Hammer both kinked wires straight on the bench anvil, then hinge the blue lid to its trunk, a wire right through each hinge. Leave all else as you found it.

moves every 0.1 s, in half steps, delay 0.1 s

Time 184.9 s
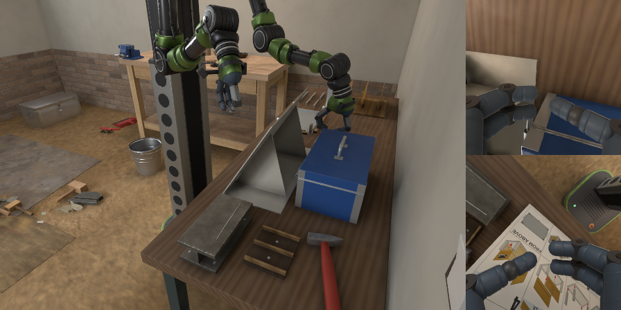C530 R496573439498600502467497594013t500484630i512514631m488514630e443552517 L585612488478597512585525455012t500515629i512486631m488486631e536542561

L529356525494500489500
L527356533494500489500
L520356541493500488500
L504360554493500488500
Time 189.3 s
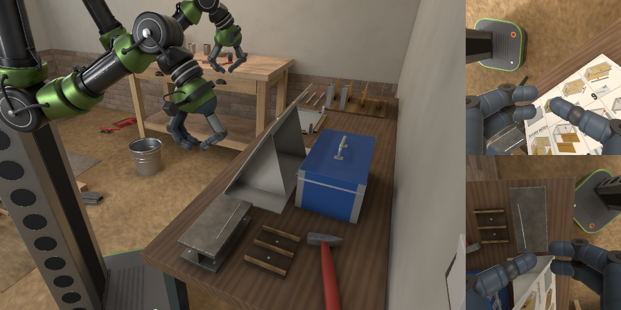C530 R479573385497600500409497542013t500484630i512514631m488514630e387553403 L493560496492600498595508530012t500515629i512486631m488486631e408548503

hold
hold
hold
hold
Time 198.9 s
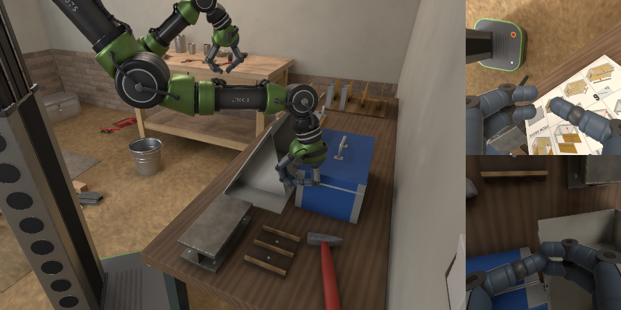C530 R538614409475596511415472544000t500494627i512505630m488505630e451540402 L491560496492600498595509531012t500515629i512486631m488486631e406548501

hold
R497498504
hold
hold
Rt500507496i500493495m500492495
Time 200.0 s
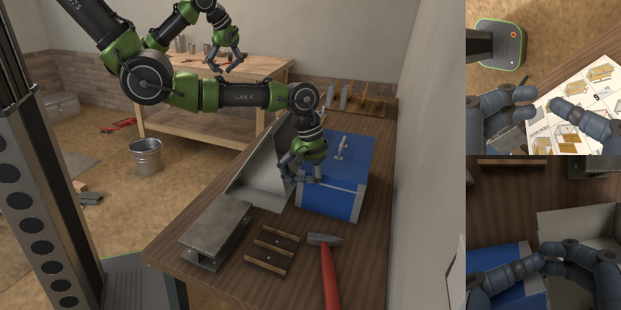C530 R539614411475596511415473544000t500492628i512506630m488507630e453539404 L491560496492600498595509531012t500515629i512486631m488486631e406548501

Rt500495501
Rt500498501
Rt500499501
hold
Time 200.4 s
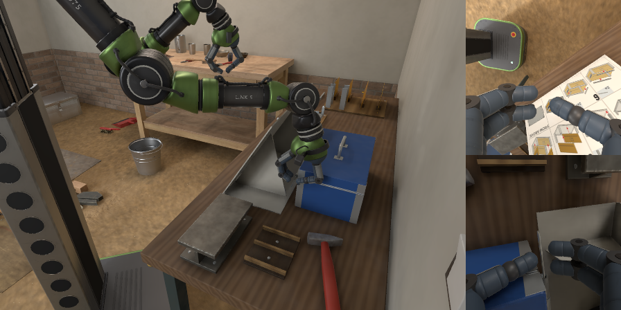C530 R539614411475596511415473544013t500485629i512514631m488514630e453539404 L491560496492600498595509531012t500515629i512486631m488486631e406548501

hold
R495498496502500499500
R488500477502502499500
R475500454504504498500
R464502433
R459500424
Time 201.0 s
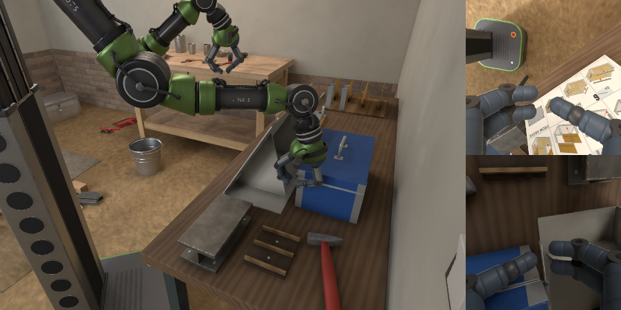C530 R537614407475596512415472545013t500485629i512514631m488514630e451540403 L491560496492600498595509531012t500515629i512486631m488486631e406548501

R472504436
R492510452
R511512474
R521514489
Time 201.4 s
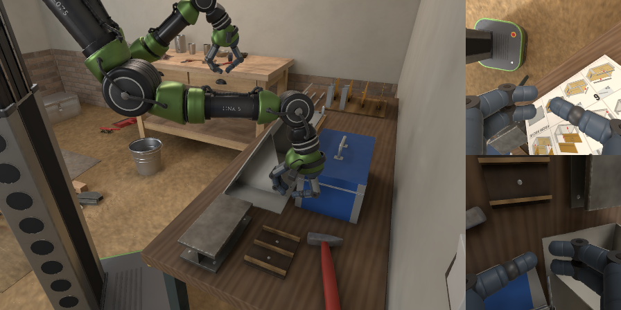C530 R533615397476596513415472545013t500485629i512514631m488514630e446543399 L491560496492600498595509531012t500515629i512486631m488486631e406548501

R522510507
R519506519
R520500533
R521498543
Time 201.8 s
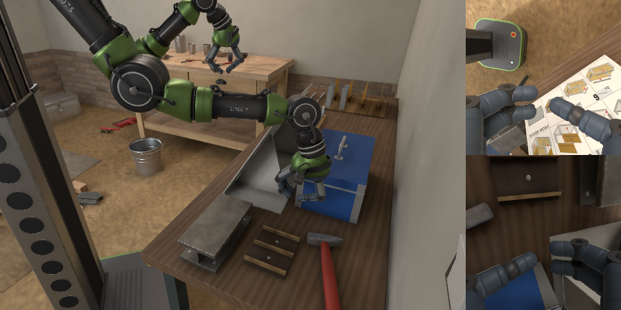C530 R537617398475596513415472545013t500485629i512514631m488514630e450540398 L491560496492600498595509531012t500515629i512486631m488486631e406548501

R521496543
R518496538
R512498530
R510498522
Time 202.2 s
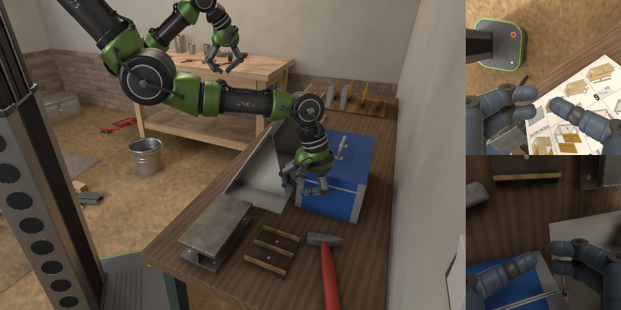C530 R540617404476596513415472545013t500485629i512514631m488514630e454538401 L491560496492600498595509531012t500515629i512486631m488486631e406548501

R500498509
R496498497
hold
R494498494
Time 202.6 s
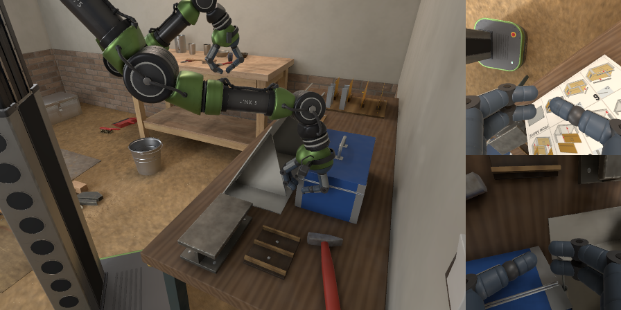C530 R541617405476596513415472545013t500485629i512514631m488514630e456537402 L491560496492600498595509531012t500515629i512486631m488486631e406548501

hold
hold
hold
R492480493
R483460482
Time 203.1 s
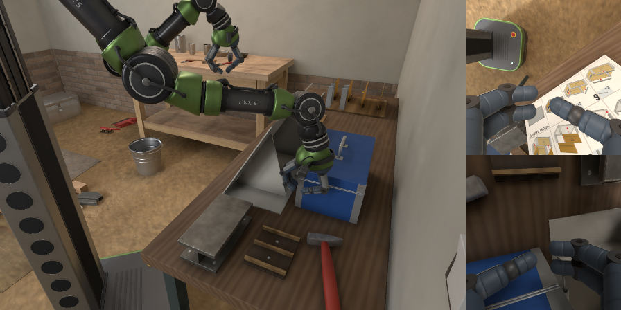C530 R541617405476596513415472545013t500485629i512514631m488514630e455537401 L491560496492600498595509531012t500515629i512486631m488486631e406548501

R469432464498500496500
R452412449496500493500
R436404437494500489500
R425402429492500486500
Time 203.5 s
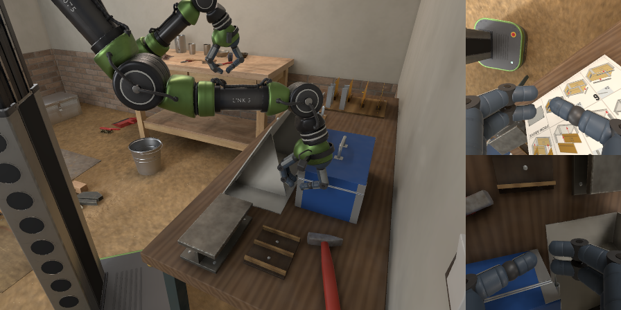C530 R538609400477597512415474545013t500485629i512514631m488514630e449541400 L491560496492600498595509531012t500515629i512486631m488486631e406548501

R419404425491500484500
R420410427491500484500
R439434446
hold
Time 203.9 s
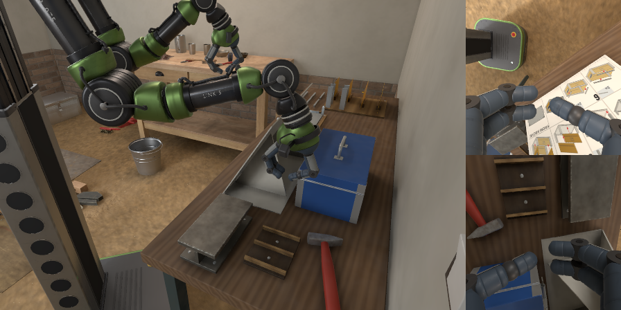C530 R527595389485599509413483546013t500485629i512514631m488514630e434548397 L491560496492600498595509531012t500515629i512486631m488486631e406548501

R484484488497500499500
hold
hold
hold
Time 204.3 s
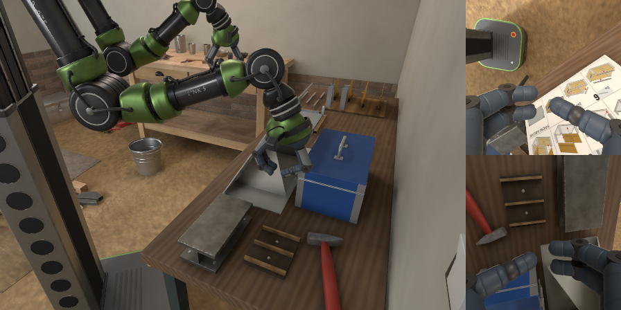C530 R523590385488599507413486547013t500485629i512514631m488514630e430550396 L491560496492600498595509531012t500515629i512486631m488486631e406548501

hold
hold
hold
R496498502
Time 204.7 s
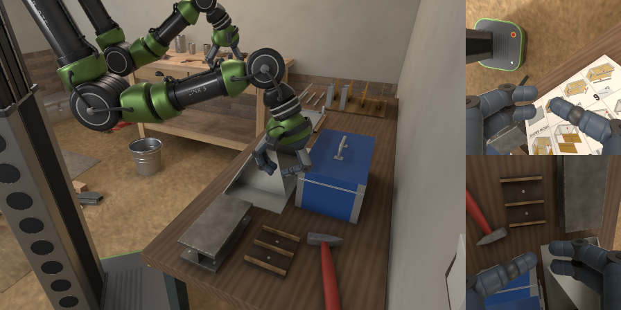C530 R523590385488599507413486547013t500485629i512514631m488514630e430550396 L491560496492600498595509531012t500515629i512486631m488486631e406548501

hold
hold
hold
hold
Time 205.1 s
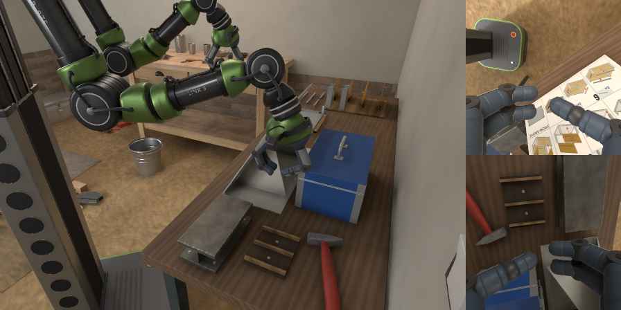C530 R523590385488599507413486547013t500485629i512514631m488514630e430550396 L491560496492600498595509531012t500515629i512486631m488486631e406548501

hold
hold
hold
hold
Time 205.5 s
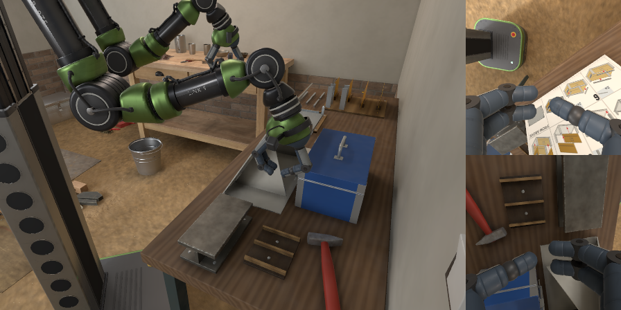C530 R523590385488599507413486547013t500485629i512514631m488514630e429550396 L491560496492600498595509531012t500515629i512486631m488486631e406548501

done
